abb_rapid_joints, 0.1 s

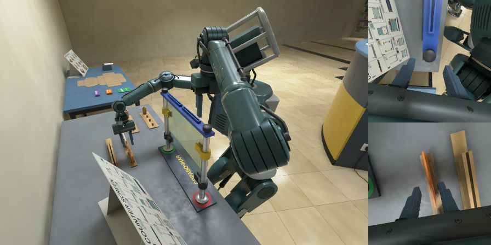R joints 96 19 -117 56 128 -71 96, 574 -112 98, -13 28 -95, 93 37 -2, 34. L joints 137 52 -75 120 147 -115 -172, 217 199 445, -1 1 -100, -98 -22 0, 54. Torso joints 362. Base. Camera 340 710 721, -7 -85 -52, -100 9 0
T_ROB_R: MoveAbsJ [95.8,18.8,-116.7,56.3,127.6,-71.1,96.1], vmax, fine, tool0;
T_ROB_R: g_MoveTo 33.9;
T_ROB_L: MoveAbsJ [137.3,52.2,-74.7,119.6,146.9,-115.1,-172.0], vmax, fine, tool0;
T_ROB_L: g_MoveTo 54.0;
Set_torso [362.0];
Set_base [0.0,0.0,0.0];

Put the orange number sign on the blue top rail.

T_ROB_R: MoveAbsJ [92.6,17.6,-116.6,55.8,126.1,-68.2,96.6], vmax, fine, tool0;
Set_base [-0.1,-0.1,0.0];
